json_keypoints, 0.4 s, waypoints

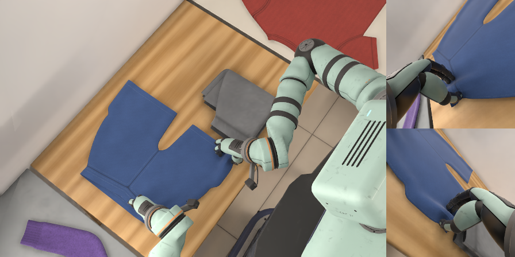R 365 -79 13, 1 0 -100, 100 -6 1, 27, tips 13 22 103, 18 62 105, 3 63 104. L 462 158 14, 1 0 -100, -100 7 -1, 29, tips 13 -21 104, 18 -61 105, 3 -63 105. Base. Camera 237 309 1177, 20 -32 -92, -84 -54 1
{"right": {"points": [364.5, -79.5, 132.7, 341.8, -77.7, 12.5, 389.1, -80.7, 12.9], "thumb": [13.2, 22.5, 103.4], "index": [17.7, 61.8, 104.8], "middle": [3.3, 63.2, 104.3]}, "left": {"points": [461.8, 158.7, 133.8, 438.0, 160.1, 13.7, 486.9, 156.7, 14.0], "thumb": [13.1, -20.7, 103.7], "index": [17.5, -61.2, 104.8], "middle": [3.2, -63.4, 104.7]}, "base": [0.0, 0.0, 0.000]}

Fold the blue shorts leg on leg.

{"right": {"points": [367.4, -79.3, 129.6, 358.0, -78.6, 9.6, 377.9, -79.9, 9.7], "thumb": [14.4, 39.7, 98.5], "index": [17.3, 45.6, 101.7], "middle": [3.3, 52.2, 102.7]}, "left": {"points": [464.4, 158.6, 131.1, 454.6, 158.9, 11.0, 475.0, 157.5, 11.1], "thumb": [14.2, -37.0, 100.0], "index": [17.2, -48.4, 102.3], "middle": [4.0, -53.6, 103.6]}}
